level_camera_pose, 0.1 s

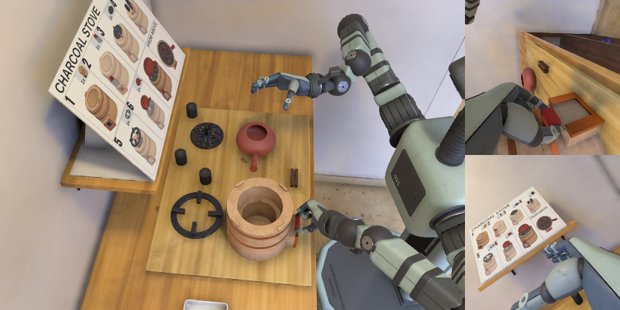R 97 801 796, -65 0 -76, -76 -12 64, 81, tips 13 -10 103, 18 89 104, 3 90 105, -11 90 102. L 176 1037 563, -62 78 5, -8 0 -100, 17, tips 12 -19 104, 13 -60 105, 5 -38 53, -9 -36 47. Base. Camera 1128, 0 80 60, 100 0 0
R524700449435500424424488564081t500500500i500500500m500500500r500500500 L544759391438578505492500400017t500500500i500500500m500500500r500500500 B500500500

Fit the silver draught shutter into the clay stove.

L544759391438578504492500400020t500503500i500497500
